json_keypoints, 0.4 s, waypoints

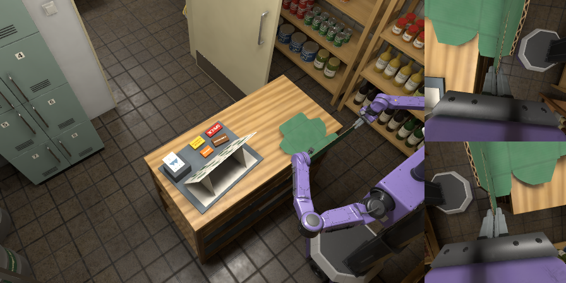R 462 -219 985, 13 34 -93, 99 0 14, 6. L 459 239 977, 13 -34 -93, -99 -1 -14, 6. Base. Camera 43 1091 2583, 44 -30 -85, -58 -81 -2
{"right": {"points": [446.6, -259.6, 1096.3, 449.1, -218.8, 982.8, 474.8, -218.7, 986.3]}, "left": {"points": [443.4, 280.6, 1088.5, 446.2, 239.4, 975.1, 471.9, 239.6, 978.6]}, "base": [0.0, 0.0, 0.000]}

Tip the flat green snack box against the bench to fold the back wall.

{"right": {"points": [441.1, -261.1, 1096.1, 479.9, -219.9, 989.8, 498.1, -219.9, 998.3]}, "left": {"points": [441.3, 281.7, 1088.3, 480.6, 241.8, 981.7, 498.7, 241.9, 990.3]}}
